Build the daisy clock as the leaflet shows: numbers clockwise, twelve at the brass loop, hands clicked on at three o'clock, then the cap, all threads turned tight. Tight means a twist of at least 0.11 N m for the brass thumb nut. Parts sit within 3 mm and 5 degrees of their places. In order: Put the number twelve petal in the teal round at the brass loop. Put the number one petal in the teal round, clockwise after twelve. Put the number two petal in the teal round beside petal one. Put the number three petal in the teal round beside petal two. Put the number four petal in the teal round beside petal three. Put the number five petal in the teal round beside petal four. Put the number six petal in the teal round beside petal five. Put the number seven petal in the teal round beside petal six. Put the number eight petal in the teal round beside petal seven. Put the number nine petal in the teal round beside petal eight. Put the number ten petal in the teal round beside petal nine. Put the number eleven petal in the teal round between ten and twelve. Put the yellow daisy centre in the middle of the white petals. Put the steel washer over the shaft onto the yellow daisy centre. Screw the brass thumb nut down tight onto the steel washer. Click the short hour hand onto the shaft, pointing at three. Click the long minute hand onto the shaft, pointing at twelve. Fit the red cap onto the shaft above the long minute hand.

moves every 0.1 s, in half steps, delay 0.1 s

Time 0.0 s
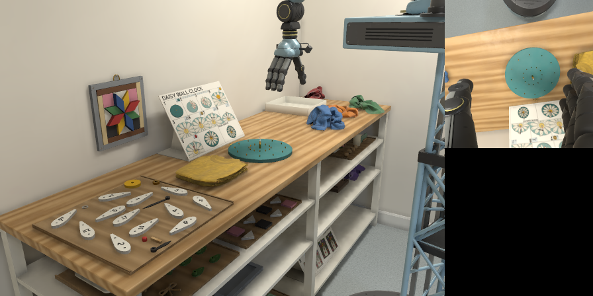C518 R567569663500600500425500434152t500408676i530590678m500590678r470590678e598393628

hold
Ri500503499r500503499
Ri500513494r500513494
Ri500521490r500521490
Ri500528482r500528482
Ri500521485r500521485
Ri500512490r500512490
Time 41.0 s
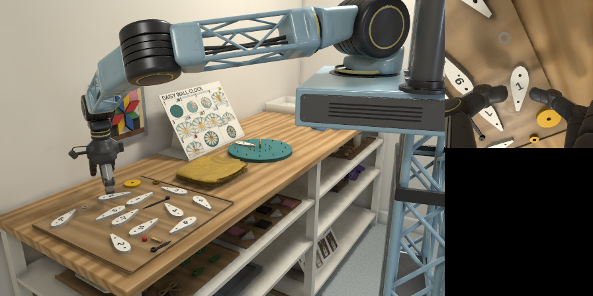C518 R402633554499600503460497591032t500471657i530625657m500526661r470624657e464518464

R498510502t500498501m500503500
R496520503
R497528505t500498500
R498530502
R500526502e504520499
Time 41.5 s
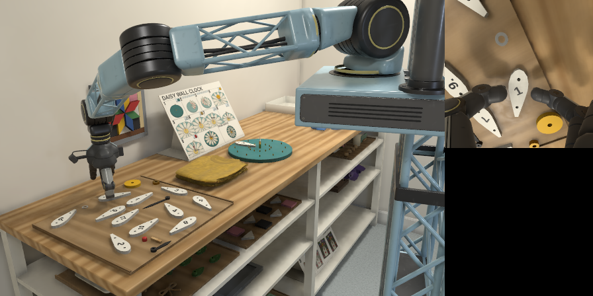C518 R402638554499600503460497591037t500469658i530625657m500529661r470624657e463520466

R500518500
hold
hold
hold
R500500500t500504500m500496499
Rt500506500m500494499
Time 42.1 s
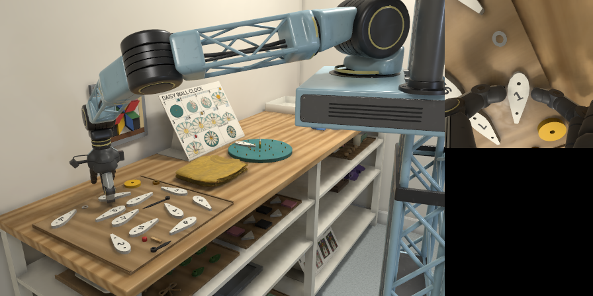C518 R402641554499600503460497591037t500469658i530625657m500529661r470624657e463523467

hold
Rt500504500m500495500
Rt500499499m500497499
Rt500500499i500496503m500495498r500498501
Rt500502499i500495504m500495498r500497502
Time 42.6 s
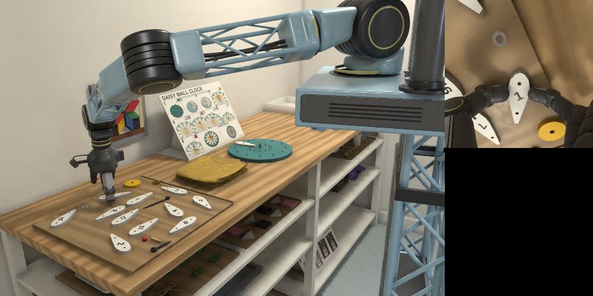C518 R402641554499600503460497591028t500473658i530625657m500524660r470624657e463523467

R500500500t500503499i500494505r500497503
R500498500t500504499i500495504m500495499r500495504
R500496500i500495504m500494498r500494505
R500490500t500505498i500495504m500492497
R500480500i500495503m500491497r500495504
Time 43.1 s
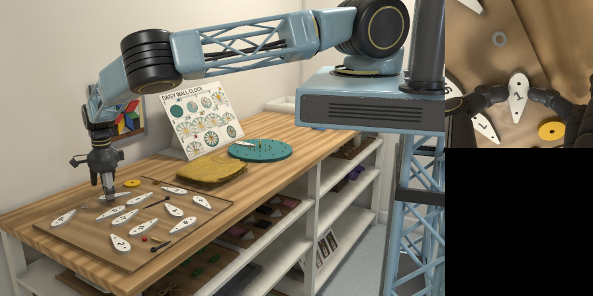C518 R402640554499600503460497591028t500473658i530617663m500524660r470618663e463523467

R505462505500502500500t500506497i500495503m500490496r500495504
R513434512500506500500t500507497i500496503r500495504e501462485
R532418528500512500500i500496503m500489495e500450490
R561424551500516500500t500508497i500496503m500488495e498450500
R584446573500522500500i500495503m500487494
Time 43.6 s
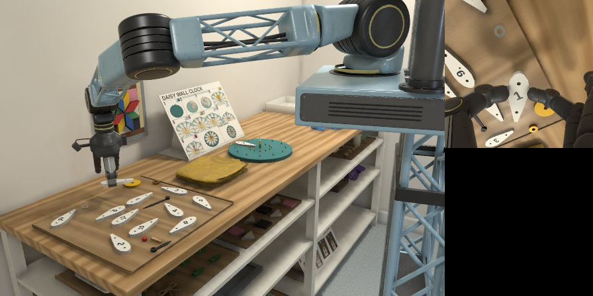C518 R408624560498600504466496594027t500473658i530610668m500523660r470611668e463512465

R596470583500526498500t500509496i500495503m500486494r500498501e492476530
R596484585500528498500t500510496i500494503m500485493e492486540
R598494584500530498500t500510495i500494504r500496502e491498547
R599496586500532498500i500493504m500484492r500494503e492496551
R601500586500534498500i500493503r500493504e491502559
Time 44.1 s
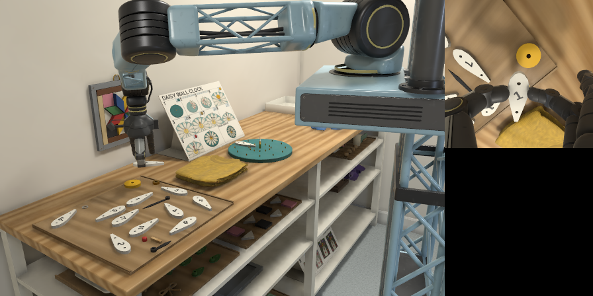C518 R431620579499600503488497599027t500473658i530603672m500523661r470608670e462508472

R599500588500536500500i500495502m500485493r500492504e491504567
R599500588500536500500i500496502r500492504e493506569
R600500590502538498500t500509496e495506576
R596500591502538498500i500498501m500486493r500495502e498504582
R594500591502538500500e499504586
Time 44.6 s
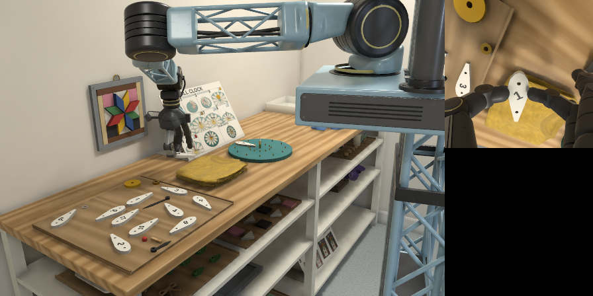C518 R456620602501600503521497598027t500473658i530596676m500523661r470598675e460508490

R592500594500540500500e505506595
R591500596500540500500e507508598
R589498598502538500500
R587498599502538500500
R584498602500538500500
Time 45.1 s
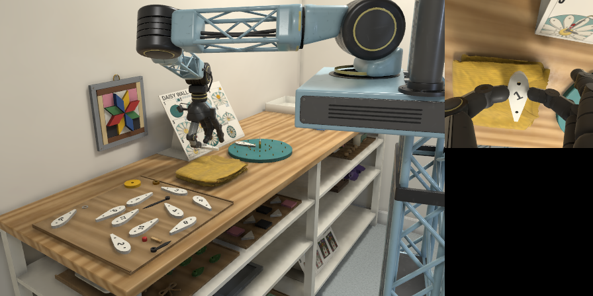C518 R480620627502600503553496585027t500473658i530595676m500523661r470595676e461510514

R582500604500536500500
R580500606502536500500
R580498604502534500500
R578498605502532500500
R578500607502530500500
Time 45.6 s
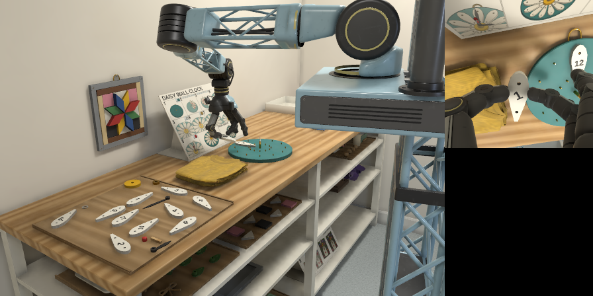C518 R501620653503600502577497563027t500473658i530595676m500523661r470595676e470509544

R578502605502528500500
R580504604502524500500
R578510605502522502500
R572526596502518502500e567584578
R558548578e558596558
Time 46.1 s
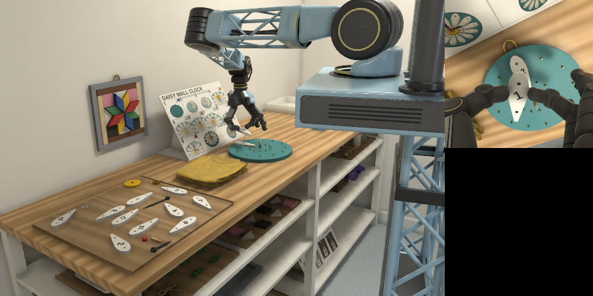C518 R521621680503600502590497544027t500473658i530595676m500523661r470595676e487511572

R539562551502502500500e550580545
R520554529e532542526
R504532507502500502500e509518504
Re500510498
hold
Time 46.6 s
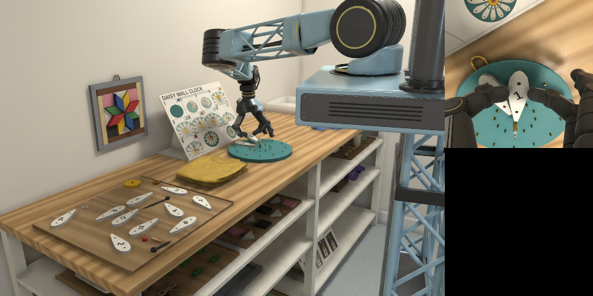C518 R528633690503600501591496541027t500473658i530595676m500523661r470595676e498527582

hold
R500500498
hold
hold
R500500498
hold
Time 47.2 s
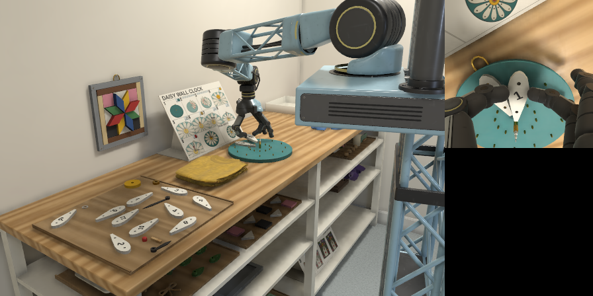C518 R528633690503600502591496541027t500473658i530595676m500523661r470595676e498527582

hold
hold
Ri500506497r500507497
Ri500514492r500514492
Ri500514492r500514492
Ri500514492r500514491
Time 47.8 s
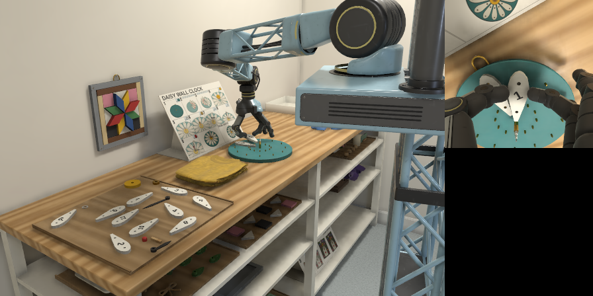C518 R528633689503600502591496541027t500473658i530600674m500523661r470600673e498527582

Ri500514491r500514491
Ri500513491r500511492
Ri500512491r500509493
Ri500509492r500508494
hold
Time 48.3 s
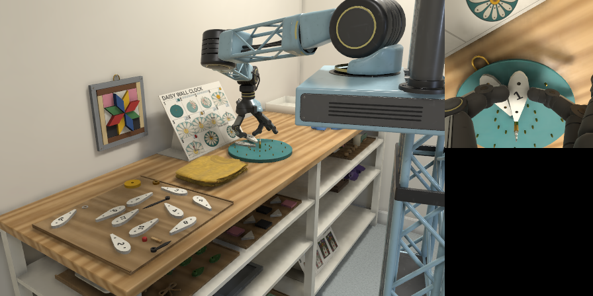C518 R528633689503600502591496541027t500473658i530621660m500523661r470619661e498527582

hold
hold
hold
R500498500
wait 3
R500502500498500500500
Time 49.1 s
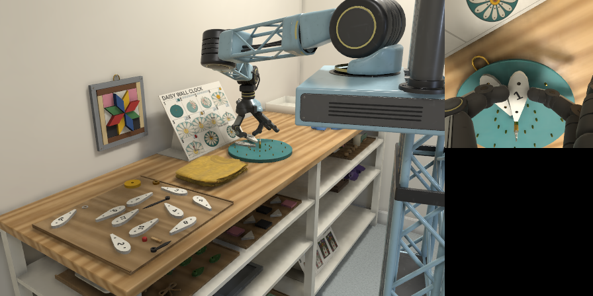C518 R528633689503600502591496541027t500473658i530621660m500523661r470625656e498527582

R500508502494498499500
R500512502492498500500
R500512502492498500500
R500510500
R500510500
